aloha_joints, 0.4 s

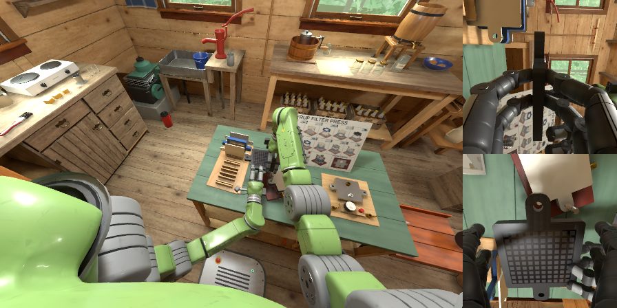R joints -14 19 54 31 132 131 -39, 592 -65 195, -2 0 -100, -100 -9 2, 126, tips 19 -74 147, 18 74 147, -18 74 147, -18 -74 147. L joints -48 -13 15 80 -79 -63 -62, 530 -2 174, 100 9 0, 0 0 100, 7, tips 19 10 145, 18 -13 145, -18 -13 145, -18 10 145. Torso joints 801. Base. Camera 105 18 839, 58 14 -80, 24 -97 0
[-0.844, -0.233, 0.261, 1.396, -1.376, -1.105, -1.090, 0.05, 0.019, 0.010, 0.145, 0.018, -0.013, 0.145, -0.018, -0.013, 0.145, -0.018, 0.010, 0.145, -0.252, 0.324, 0.945, 0.534, 2.310, 2.291, -0.674, 1.00, 0.019, -0.074, 0.147, 0.018, 0.074, 0.147, -0.018, 0.074, 0.147, -0.018, -0.074, 0.147, 0.801, 0.000, 0.000, 0.000]

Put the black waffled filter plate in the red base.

[-0.844, -0.233, 0.260, 1.395, -1.381, -1.106, -1.084, 0.00, 0.019, -0.021, 0.124, 0.018, 0.033, 0.111, -0.018, 0.033, 0.109, -0.018, -0.034, 0.112, -0.265, 0.336, 0.887, 0.551, 2.346, 2.241, -0.628, 1.00, 0.019, -0.074, 0.147, 0.018, 0.073, 0.147, -0.018, 0.074, 0.147, -0.018, -0.073, 0.147, 0.801, 0.000, 0.000, 0.000]
